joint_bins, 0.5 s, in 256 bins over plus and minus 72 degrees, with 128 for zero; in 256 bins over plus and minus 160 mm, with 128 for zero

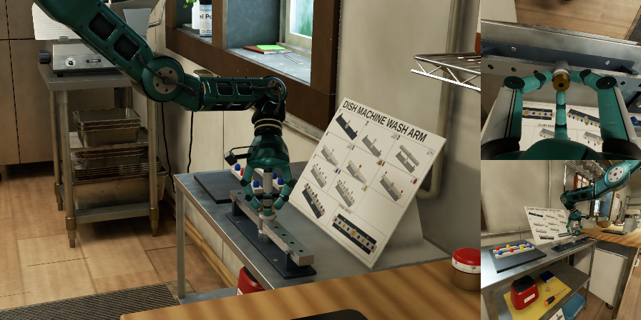R joints 4 39 46 -35 -104 -63, 543 -90 89, 1 0 -100, 55 83 0, 35, tips 0 -26 153, 22 13 152, -22 13 152. Torso joints 836. Base. Camera -250 -1240 621, 51 81 -29, 85 -53 1

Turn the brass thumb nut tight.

129 101 176 132 177 30 59 128 128 128 128 128 128 128 128 128 128 128 128 128
